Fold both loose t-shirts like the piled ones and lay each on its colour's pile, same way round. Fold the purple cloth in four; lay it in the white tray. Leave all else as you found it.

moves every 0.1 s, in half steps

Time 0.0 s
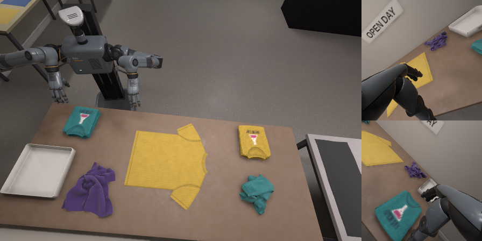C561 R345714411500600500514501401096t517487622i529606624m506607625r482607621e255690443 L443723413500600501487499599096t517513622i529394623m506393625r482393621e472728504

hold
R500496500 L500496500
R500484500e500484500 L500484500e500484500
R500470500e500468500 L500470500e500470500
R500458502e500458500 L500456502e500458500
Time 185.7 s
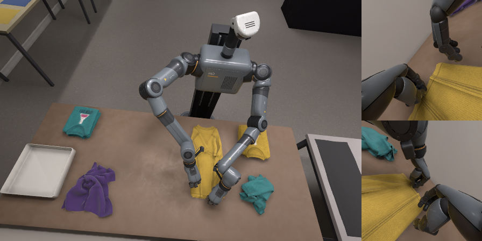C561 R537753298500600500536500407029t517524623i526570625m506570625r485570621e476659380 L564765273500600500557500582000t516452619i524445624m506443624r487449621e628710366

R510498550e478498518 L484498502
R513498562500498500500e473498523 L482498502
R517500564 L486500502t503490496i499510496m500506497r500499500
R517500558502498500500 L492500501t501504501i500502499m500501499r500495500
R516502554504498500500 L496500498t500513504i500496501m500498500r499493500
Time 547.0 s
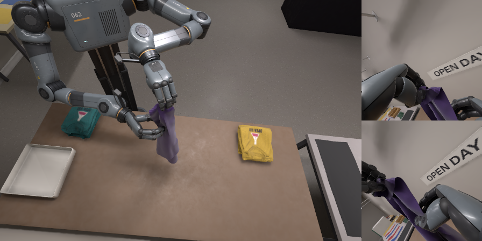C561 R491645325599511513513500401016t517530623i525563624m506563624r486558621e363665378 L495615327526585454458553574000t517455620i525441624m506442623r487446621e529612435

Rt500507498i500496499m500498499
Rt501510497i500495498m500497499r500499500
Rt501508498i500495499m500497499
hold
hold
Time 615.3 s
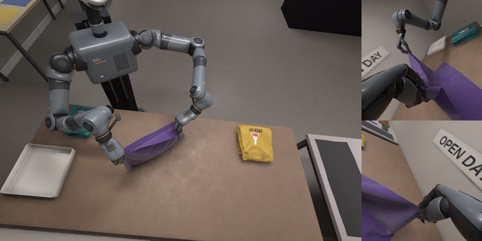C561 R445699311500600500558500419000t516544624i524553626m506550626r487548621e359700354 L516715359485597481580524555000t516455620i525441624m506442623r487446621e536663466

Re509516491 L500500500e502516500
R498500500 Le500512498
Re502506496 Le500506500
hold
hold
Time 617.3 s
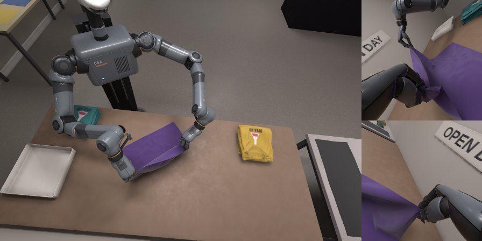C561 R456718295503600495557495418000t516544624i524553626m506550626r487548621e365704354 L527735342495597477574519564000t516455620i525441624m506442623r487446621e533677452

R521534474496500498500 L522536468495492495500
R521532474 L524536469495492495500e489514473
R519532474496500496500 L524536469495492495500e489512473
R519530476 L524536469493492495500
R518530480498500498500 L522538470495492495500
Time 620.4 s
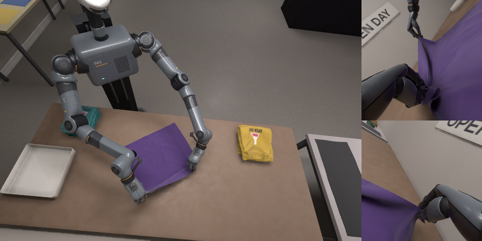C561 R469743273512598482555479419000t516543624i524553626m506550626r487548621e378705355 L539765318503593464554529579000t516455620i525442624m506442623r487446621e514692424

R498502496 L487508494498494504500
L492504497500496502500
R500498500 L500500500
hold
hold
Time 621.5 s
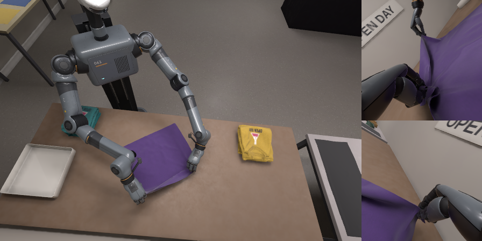C561 R469743273512597481555478420000t516543624i524553626m506550626r487548621e378705356 L539766316503593462548532582000t516455621i525442624m506442624r487446621e513694424

L507498491498490502500t501512503i500497501m500496501r499492500
L507498493498490504500t501512503m500497501r499494500
L507498495496488504500t500515502i501493500m500494501r499493500
R500500500 L505498495496488504500t500506501i500498500m500498500r500498500e505500505
L505500495497488506500t500506500i501494500m500495500r500495500
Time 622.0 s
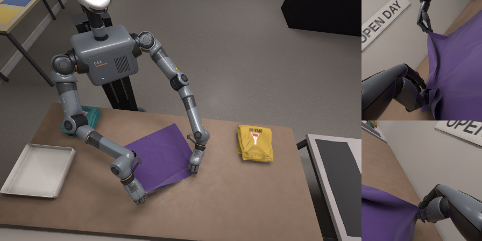C561 R469743272512597481555478420000t516543624i524553626m506550626r487548621e378705356 L540765314504591460538536585017t517471624i525437625m506437625r486437621e513694425

L507500495497488506500t500501500i500498500m500498500r500498500
L508500497497486506500t500503500i500496500m500496500r500496500
L512500497497484506500m500498500r500498500
L516500498499484506500t500503500i500498500m500498500r500498500
L518498498499484506500t500504500i500498500m500498500r500498500
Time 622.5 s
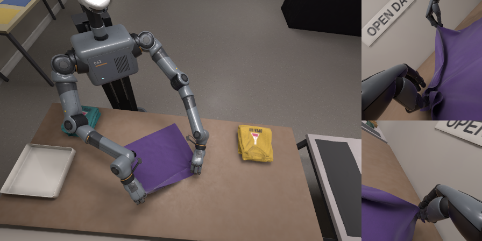C561 R468743273512597481555478420000t516543624i524553626m506550626r487548621e378705356 L544765313504591459524539589025t517473624i525432625m506432625r486432621e514694426

L520498498499484506500i500499500
L520500498499484506500i500499500
L520500498499484506500t500501500
L518500498500484504500r500499500
L518502498500484504500
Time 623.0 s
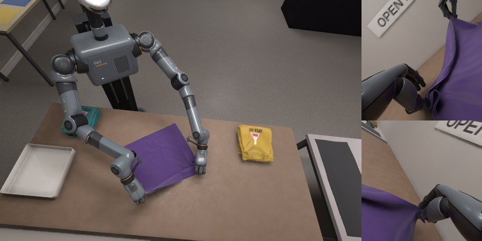C561 R468743273512597481555478420000t516543624i524553626m506550626r487548621e378705356 L548765313505591459510541591028t517475623i526431625m506431625r485431621e514693426

L516502498502484504500
L514502498502484504500t499501500
L516502498502484504500t499502501i500499500m500499500
L516504498502482504500
L518504500502484502500t499503501
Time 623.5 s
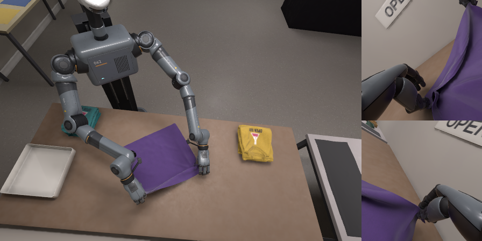C561 R468743273512597481555478420000t516543624i524553626m506550626r487548621e378705356 L553764312508591460493540591028t517475624i526430625m506430625r485430621e515690425

L514506502502488502500t499504500
L512506501500490502500
hold
Lt499505500
hold
Lt498505501
hold
Lt498506501m500499500r500499500
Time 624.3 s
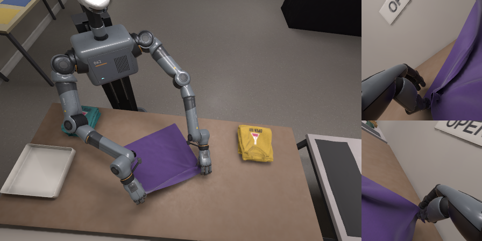C561 R468743273513597481555478420000t516543624i524553626m506550626r487548621e378705356 L556764312510591461486540590029t517475623i526430625m506430625r485430621e516687422

L498498504504504500500
L495488505504512498500t498508501i500498500m500498500r500498500
L493476509504518496500m500499500
L488468513508522497500t501502500i500497500m500498500r500498500
L485466510512522499500t501498500
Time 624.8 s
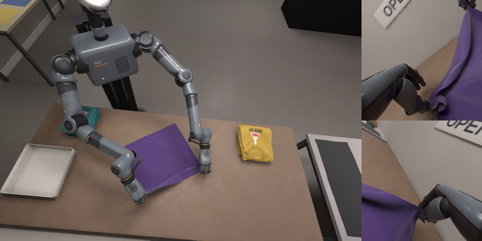C561 R469743272512597481555478420000t516543624i524553626m506550626r487548621e378705356 L555760314507593465497536593038t515483624i526428625m506428625r485428621e519685426

L479474510516516500500t501498500i500498500m500497500r500498500e518466502
L475480509522510503500t501500500i500498500r500497500e515448492
L477484509526504503500e510448485
L477488509528502503500t500503500i500497500m500497500r500497500e500456482
L481492508526500503500t500501500i500499500m500499500r500499500
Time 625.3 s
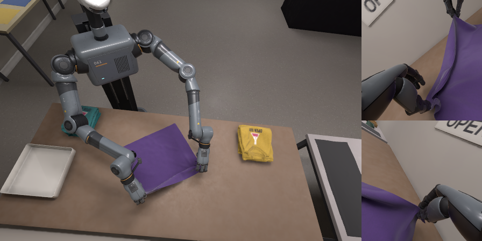C561 R469743272512597481555478420000t516543624i524553626m506550626r487548621e378705356 L549756317503598481505519598040t517482624i526425625m506425625r485425621e522674424

L483496504520492502500t500502500i500497500m500497500r500498500
L488502501514482502500i500498500m500499500
L490506501510478503500t500502500i500498500m500498500r500498500
L490510501508476503500
L492514501506474503500i500499500m500498500r500498500
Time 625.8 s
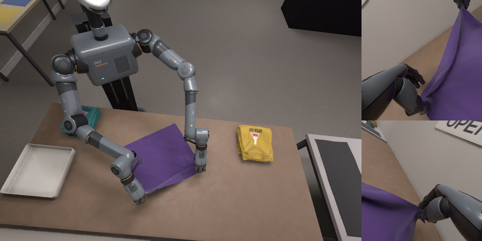C561 R468743272512597481555478420000t516543624i524553626m506550626r487548621e378705356 L546756318502600496489504599046t517484624i526422625m506422625r485422621e520667420

L492516499506474503500t500502500i500499500
L494518499506474503500i500499500
L496518500504476500500i500499500
L498520502502480500500e491504491
L500522502498486500500e493508493
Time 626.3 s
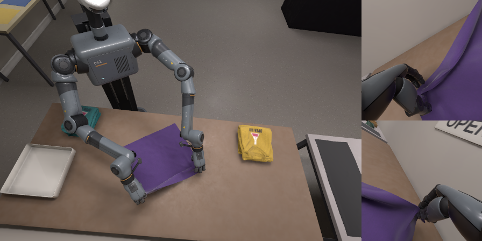C561 R468743272512597481555478420000t516543624i524553626m506550626r487548621e378705356 L545760318501600500468500595049t517486624i526421625m506421625r485420621e518666416

L498526500496488500500e496524500
L498528502498488500500
L500524502498490500500
L500516500498494500500
L500512502t500500499
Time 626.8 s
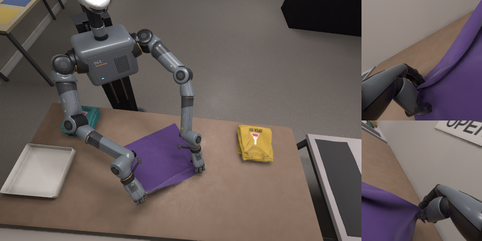C561 R468743273513597481555478420000t516543624i524553626m506550626r487548621e378705356 L544765318502600498459502591049t516487624i526421625m506421625r485420621e517671416

L500512502500498500500
hold
Lt501499500
hold
Lm500499500
Lt502498500
hold
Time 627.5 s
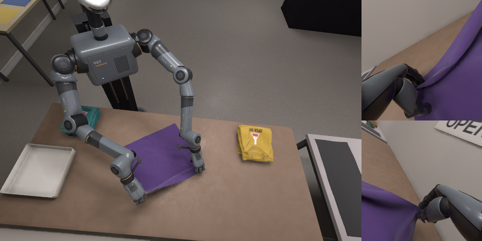C561 R468743273513597481555477420000t516543624i524553626m506550626r487548621e378705356 L544766318502600498459503591050t516487623i527421625m506421624r485420621e517672416

Lt502500501i500498500m500497501r500498500
L500510502i500497500
L498508504t502501501i500497500m500496501r500498500
Lt502504500i500497500m500495500r500497500
L498508504i500499500r500498500
Lt501507500i500497500m500494500r500496500
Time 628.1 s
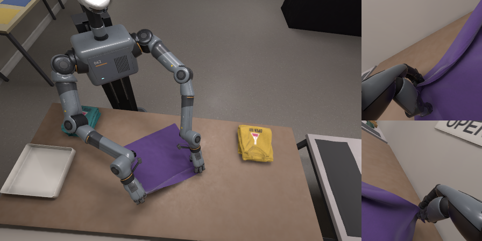C561 R468743273513597481555478420000t516543624i524553626m506550626r487548621e378705356 L544766319502600498458503591056t518488624i527417625m506415624r484417621e517672417

L498506504i500499500m500496500r500498500
L497506506t500509500i500496500m500494500r500496500
Li500498500m500496500r500498500
L500506504t500509499i500495500m500493500r500495500
L500506504t500507499
